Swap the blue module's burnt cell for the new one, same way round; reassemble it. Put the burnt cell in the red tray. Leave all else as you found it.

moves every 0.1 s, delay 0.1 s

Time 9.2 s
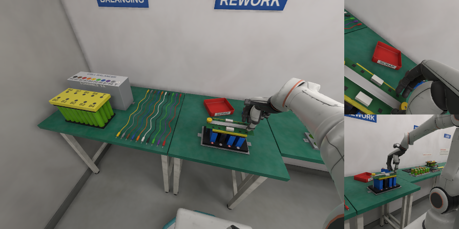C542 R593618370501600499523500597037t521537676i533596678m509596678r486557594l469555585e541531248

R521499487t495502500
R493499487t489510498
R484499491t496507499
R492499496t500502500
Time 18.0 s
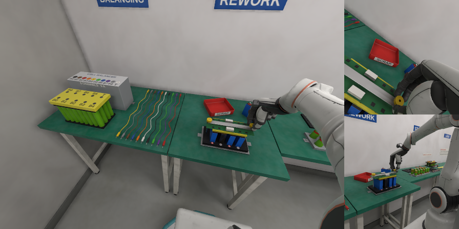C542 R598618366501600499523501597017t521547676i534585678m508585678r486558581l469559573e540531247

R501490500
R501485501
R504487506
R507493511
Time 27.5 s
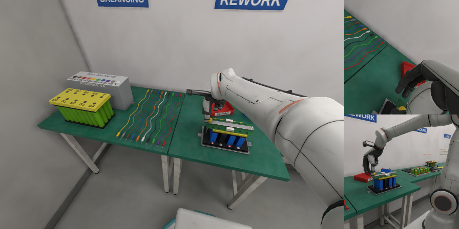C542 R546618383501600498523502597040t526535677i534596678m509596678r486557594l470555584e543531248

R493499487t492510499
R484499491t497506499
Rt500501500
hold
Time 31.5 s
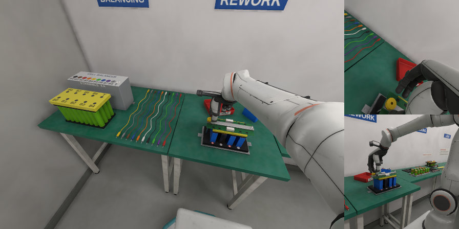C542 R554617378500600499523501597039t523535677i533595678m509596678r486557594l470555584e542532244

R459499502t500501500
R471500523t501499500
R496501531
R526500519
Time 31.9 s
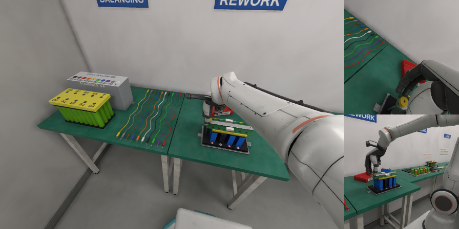C542 R542617378501600500523500597038t521538676i533596678m509597678r486557594l470555584e544532243

R543499497
R530498476
R505499468t492509499
R474499479t498503500
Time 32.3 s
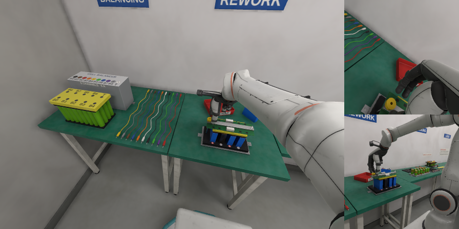C542 R554617379500600499523501597040t522535677i533596678m509596678r486557594l470555584e542532244

R459499502t500501500
R471500523
R495501532
R527500519
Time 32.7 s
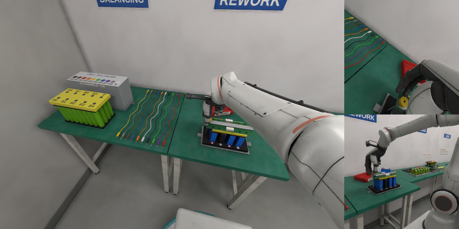C542 R542617378501600500523500597038t521537676i533596678m509597678r486557594l470555584e544532243

R543499497
R531498475
R505500468t494509499
R474500480t499502500
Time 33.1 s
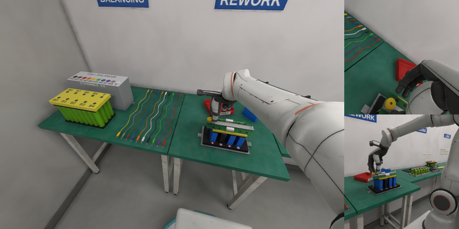C542 R554617379500600499523501597039t522536677i533596678m509596678r486557594l470555584e542532244

R460499500
R481502510t501499500
R511504511
R518503507m500496499
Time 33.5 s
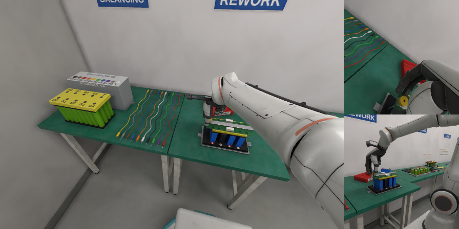C542 R544617376502600500523500597038t521538677i533596678m509598678r486557594l470555584e544532241

Rm500499500
hold
Rm500501500
R501499500
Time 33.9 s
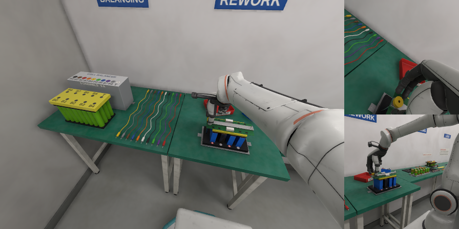C542 R548618378501600499523501597037t521537677i533596678m509595678r486557594l470555584e543532243

Rt500502500i500497500m500497500
Rt500505500i500495500m500495500
Ri500495500
Rt500504500i500495500m500495500
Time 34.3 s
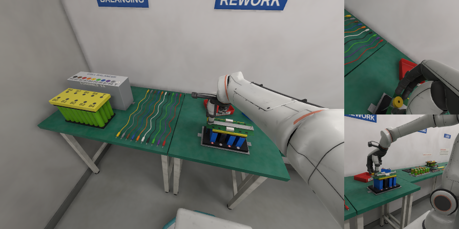C542 R548618378501600499523500597030t521540677i533592678m509592678r486557594l470555584e543532243

Rt500504500i500495500m500495500
Rt500504500i500495500m500495500
Rt500504500i500495500m500495500
Rt500499500i500495500m500495500
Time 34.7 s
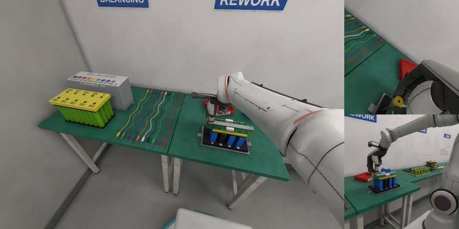C542 R548618378501600499523500597021t521544677i534586678m509586678r486557594l470555584e543532243

Ri500500499m500495500
Rm500495500
Rt500503500i500497500m500500499
Rt500508499i499495500m500499499r500500498l500500499
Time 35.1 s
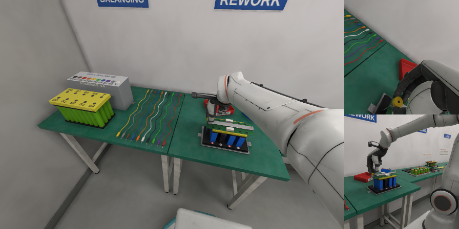C542 R548618378501600499523500597020t521542677i534585678m509581678r486557594l470555584e543532243

Rt501509498i499494499m500498498r500500496l501501496
Rt501507498r500500496
Rt501508498m500496499r500500496l501501496
Rt501509497i499495498r500500496l501501497
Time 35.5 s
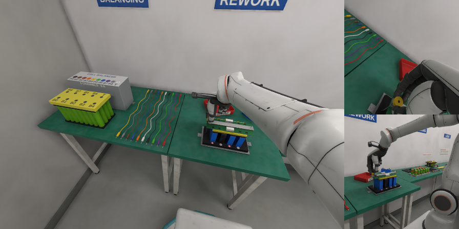C542 R548618378501600499523500597017t521544677i534584678m509582678r486557590l470556581e543532243

Rr500500496l501501497
Rt501509498m500496498r500501496l500501497
Rr500501496l500501497
hold
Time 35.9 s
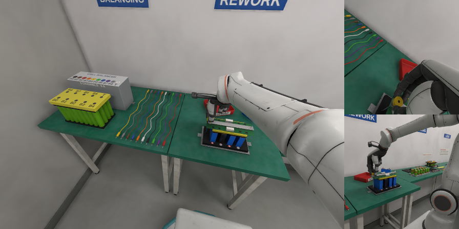C542 R548618378501600499523500597017t521544676i534584678m509582678r486557585l470558576e543532243

R500498499r499501496l500501497
R500497499
hold
R500495499t501510497i499493498r500502499
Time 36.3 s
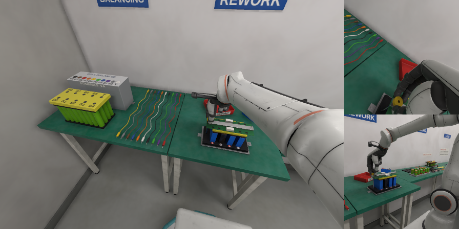C542 R548618378501600499523501597017t521545677i534584678m509582678r486558581l469559573e543532243

R500488499t501511497m499495498r500502499
R499482499t501512497i499492498r500502499
R495480498t501508498i499494498m500496498r499502499l500501499
R489478497
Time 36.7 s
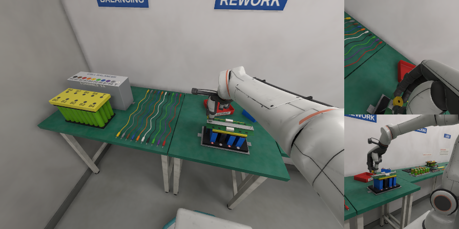C542 R548613378501600499523500597016t521545676i534583678m509582678r486560580l469559573e543532242

R478478494
R468480492t501510498
R464493490t501512497i498494498
R466509491t501513497i498493498m499495498
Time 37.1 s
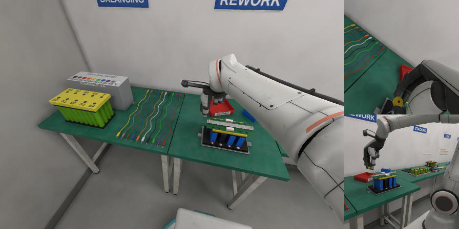C542 R537604375501600500523500597017t521544677i534583678m509581677r485561579l469560572e544532239

R471529493
R476542494
R484550495
R490550497
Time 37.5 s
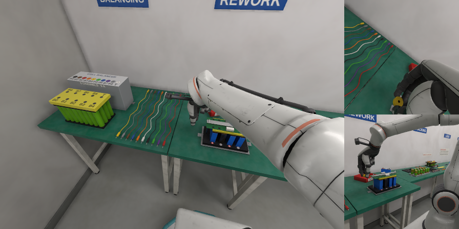C542 R525617373502600499523500597016t521545677i534583678m509581677r485561579l469560572e546532240

R494552498
R496551498
R498544498
R500534499
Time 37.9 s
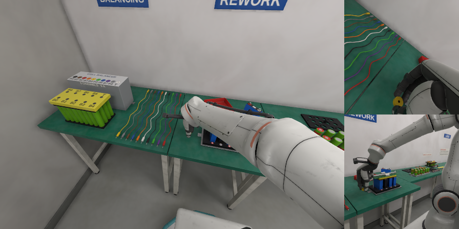C542 R522639372501600499523501597016t521545677i534583678m509581677r485561579l469560572e545531247

R501524499
R501515499
R501508499
Rt501508498i499494498m500498499
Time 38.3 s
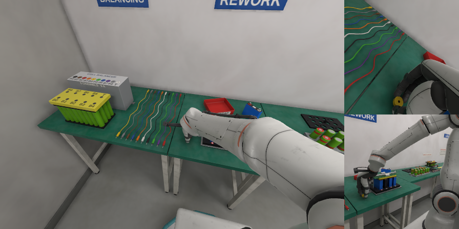C542 R522649372501600499523500597016t521545677i534583678m509581677r485561579l469560572e543531253

hold
hold
Rm500497499
hold
R501499500
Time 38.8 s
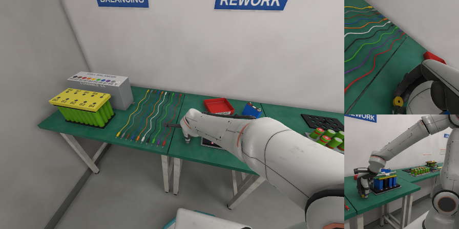C542 R522649372501600500523500597017t521545677i534583678m509582678r485561579l469560572e543531253

hold
R501499500
hold
R501499499
Rt501506498i499495498m500498499
Rt500502500i500498500m500499500
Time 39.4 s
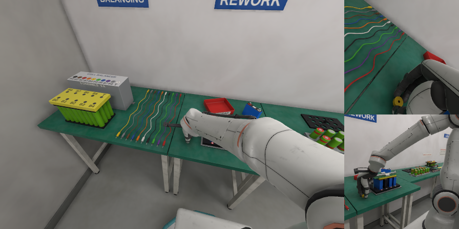C542 R522649372501600500523500597017t521545677i534583678m509582678r485561579l469560572e543531253

Rt500499500i500501500m500501500
Rt500499500i500502500m500502500
Rt500499500i500502500m500502500
Rt500498500i500502500m500503500
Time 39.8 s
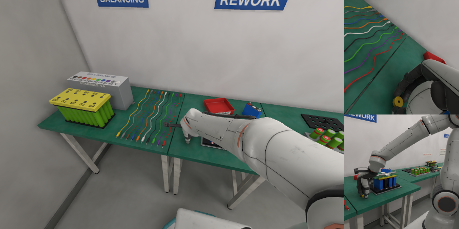C542 R522649372501600500523500597020t520543677i534585678m509583678r485561579l469560572e543531253

Rt500495500i500507500m500508500r500499502l500499502
Rt501492500i500511500m500512500r500500505l501497506
Rt501495500r500498505l501498504
Rt501498500r501495506l501498507
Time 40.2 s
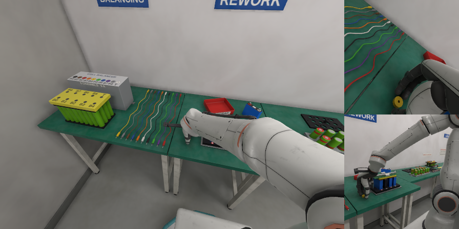C542 R522649372501600500523500597036t521536677i534594678m509594678r485560583l469558576e543531253

Ri499501500r500497506l500500504
Rr500498505l500501504
Rl501500502
Rr500500503l501500502
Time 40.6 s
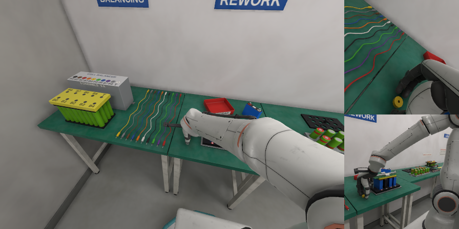C542 R522649372501600500523500597040t521536677i533597678m509596678r486556590l469557582e543531253

Rl500499501
Rr500501502l500499501
Rr500501502
R501497500t500498500i500502500m500503500l501499501
R501487500t500492500i500508500m500508500l501499501
R501475499t500487500i500513500m500513500
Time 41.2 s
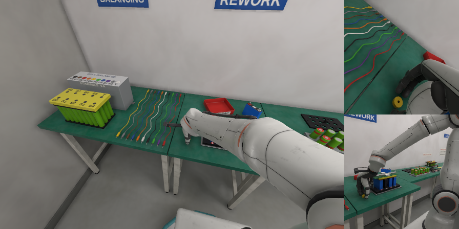C542 R522648372501600500523500597042t521535677i533598678m509598678r486557594l469556584e543531253

R502462499t500484500i500516500m500516500
R504453499t500483500i500517500m500517500
R507447500t500485500i500514500m500515500
R512447500m500509500
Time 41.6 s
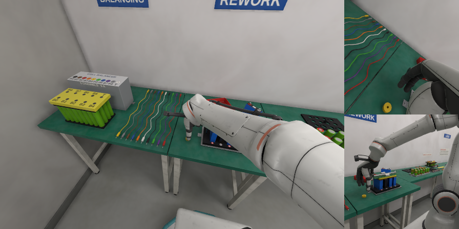C542 R523631372501600500523500597083t521515677i533619679m509619678r486557594l470555584e545532245

R519448501
R526452501
R535460500
R543469500
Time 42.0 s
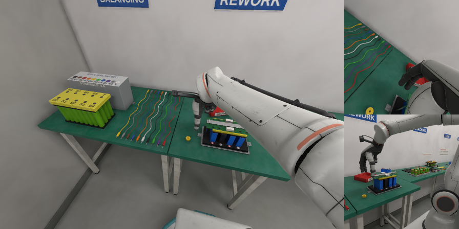C542 R532610372500600500523500597095t521508677i533624678m509625678r486557594l470555584e546532237

R550480501
R553492502
R554504502
R552512501
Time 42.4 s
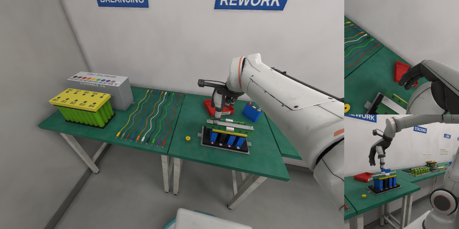C542 R553603373500600499522501597095t521508677i533624678m509625678r486557594l470555584e542533236

R546517500
R537519500
R524520500
R512516499
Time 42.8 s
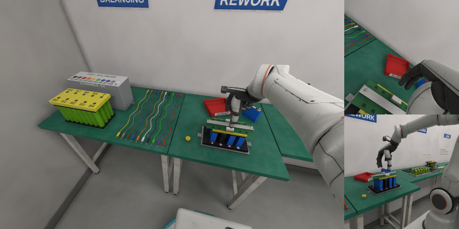C542 R572610373499600499522501597095t521508677i533624678m509625678r486557594l470555584e540532241

R504509499
hold
hold
hold
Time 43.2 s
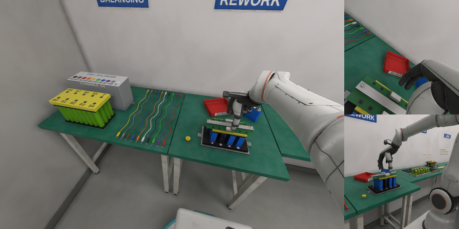C542 R573614373500600499522501597095t521508677i533624678m509625678r486557594l470555584e540532242

hold
hold
R500500499
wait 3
R499506499
R499513499
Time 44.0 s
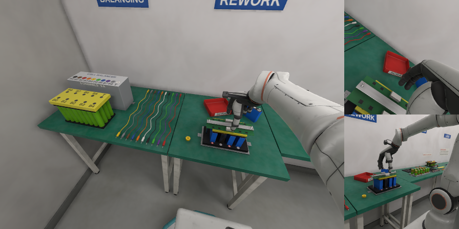C542 R573614373500600499523501597095t521508677i533624678m509625678r486557594l470555584e540532242

R499518499
R500517499
R500510499
R500503499
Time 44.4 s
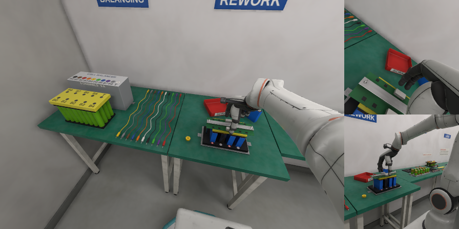C542 R573620372500600499522501597095t521508677i533624678m509625678r486557594l470555584e540532243

hold
Rt500502500i500499500m500497500
Rt500504500i500497500m500495500
Rt500504500m500495500
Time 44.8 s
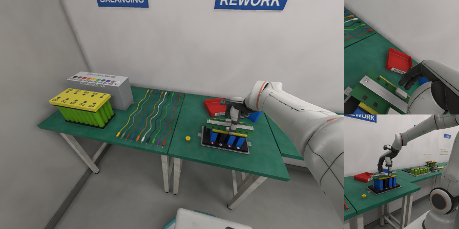C542 R573621372500600499523501597093t521509677i533623678m509623678r486557594l470555584e540532243

Rt500504500i500497500m500495500
Rt500504500i500496500m500495500
Rm500495500
Rt500504500i500496500m500495500
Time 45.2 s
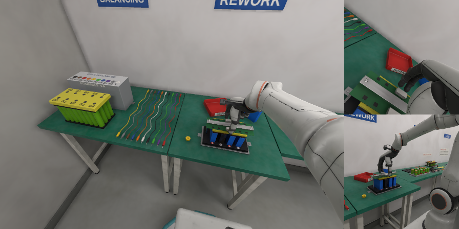C542 R573621372500600499523501597082t521514677i533619678m509616678r486557594l470555584e540532243

Rt500504500i500496500m500495500
Rt500504500i500496500m500495500
Rt500504500i500495500m500495500
Rt500499500i500495500m501500500
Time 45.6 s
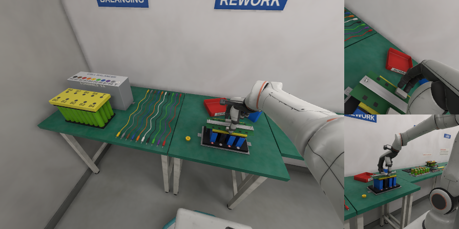C542 R573621372500600499523501597074t521518677i533614678m509611678r486557594l470555584e540532243

Ri500495500
Ri500494500
Rt500507499i500497499m499496499r500500499l500500499
Rt501515499i500494499m499492499r500500496l501501497
Rt501521498i499492499m499490498l501501496
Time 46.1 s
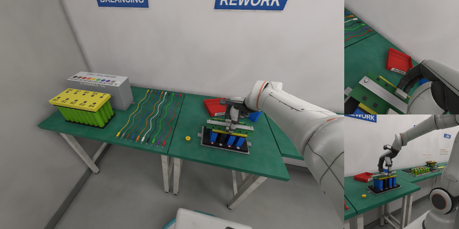C542 R573621372500600499523501597072t521517677i533609678m509610678r486557594l470555584e540532243

Ri499491499r500500496l501501496
Rt501521498i499489499m500490498r500500496l501501497
Rr500500496l501501497
Rr500501496l500501497
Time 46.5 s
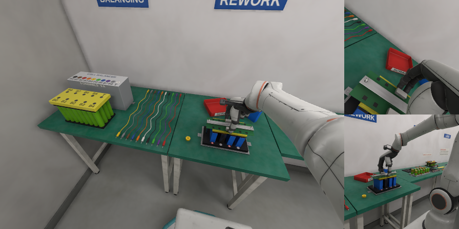C542 R573621372500600499523501597069t521519677i533609678m509609678r486557589l470557579e540532243

Rr500501496l500501497
R500498500
R500492500r500501496l500501497
R501486499
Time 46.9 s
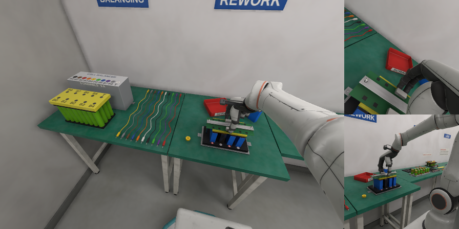C542 R573621372500600499523501597069t521519677i533609678m509609678r486558584l470558575e540532243

R501481499500500499500
R501481499r499502498l500501499
R502482500500501500500
R506484499500503500500
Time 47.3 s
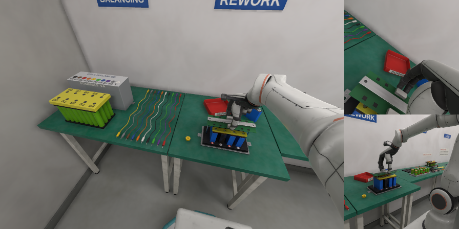C542 R573615372501600499523500597069t521519677i533609678m509609678r486559581l469559573e540532241

R514487498500510500500
R521490497500519500500
R529492496500526500500
R536494496500530500500
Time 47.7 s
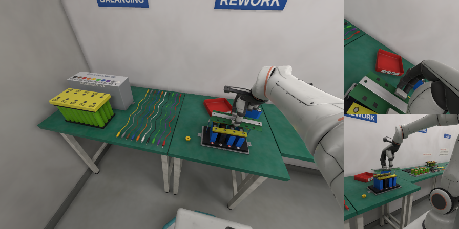C542 R578609372501600499537500593069t521519677i533609678m509609678r486560580l469560573e540532241

R539496496500531499500
R541499496500531499500
R542502496500531499500
R542506496499532499500
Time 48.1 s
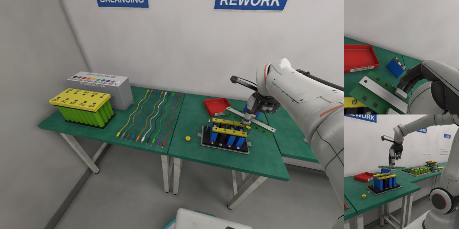C542 R594608370500600500574500567069t521519677i533609678m509609678r486560580l469560573e541531246

R541510496499531498500
R542515495499532498500
R541522495499531499500
R539529496499530499500
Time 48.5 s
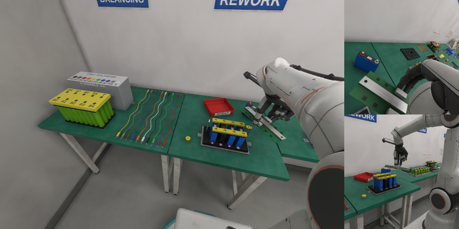C542 R612612368500600500597500525069t521519677i533609678m509609678r486560580l469560573e546532259

R534536496499527498500
R528542497500523498500
R521546497500516499500
R514547497499509499500
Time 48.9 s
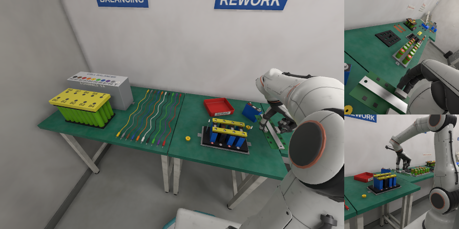C542 R627627367501600500599499485069t521519677i533609678m509609678r486560580l469560573e553535275

R506540498
R502532498
R500522498
R500515498
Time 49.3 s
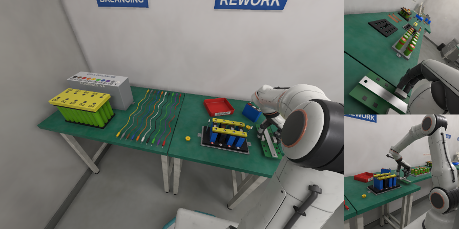C542 R631645366501600499597499477069t521519677i533609678m509609678r486560580l469560573e557538283

R499506499
hold
hold
hold
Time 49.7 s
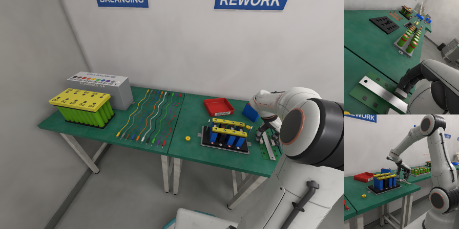C542 R631649366501600499597498477069t521519677i533609678m509609678r486560580l469560573e558539285

R500500499t500510499i500495499m500495499
Rt500499500i500499500m500499500
Ri500501500m500501500
Rt500499500i500502500m500502500
Rt500499500i500502500m500502500
Rt500498500i500503500m500503500
Rt500492500i500509500m500509500r500500504l501497503
Rt500490500i500513500m500513500r500498505l500498504
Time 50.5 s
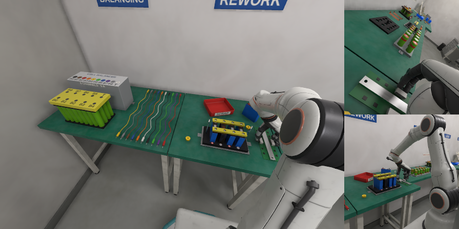C542 R631649366501600499597498477075t521516677i534612678m509612678r486560580l469560573e558539285

Rt500494500r500496506l501497507
Rr500498508l500499504
hold
Rr500501505l501500502
